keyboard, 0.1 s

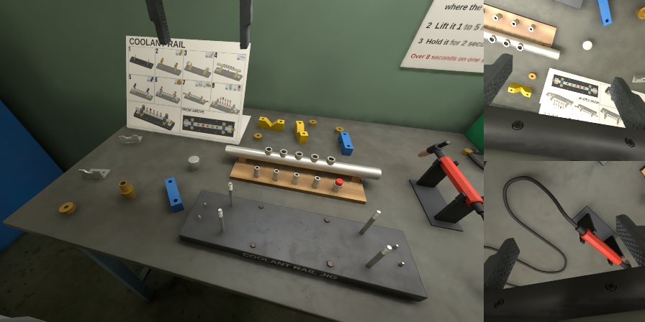R 400 184 147, 7 100 6, -66 0 75, 110. L -56 60 331, 0 100 5, -99 -1 17, 110. Base. Head 14 42. Camera 401, 0 68 74, 100 0 0

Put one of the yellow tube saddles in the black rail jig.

L> a16 f1 w18 i1 q2
